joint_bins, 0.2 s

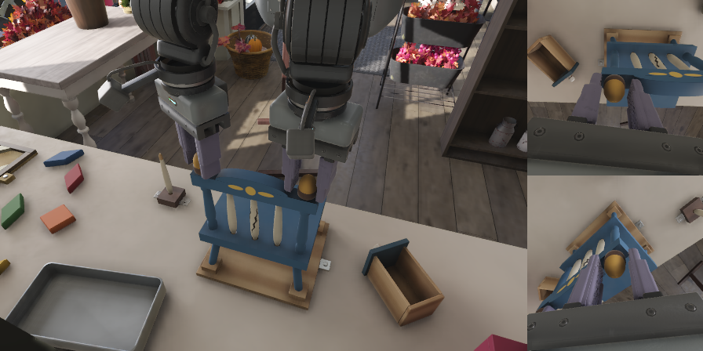R joints 118 15 -116 93 -71 26 16, 508 -71 271, 0 0 -100, -50 -86 0, 34. L joints 127 13 -129 97 -57 33 -17, 506 86 272, 0 0 -100, -14 -99 0, 35. Torso joints 476. Base. Camera 830 139 587, -69 -25 -68, -33 94 -1

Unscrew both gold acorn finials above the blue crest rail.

129 129 126 129 131 130 214 93 129 127 127 128 129 129 45 94 128 128 128 128
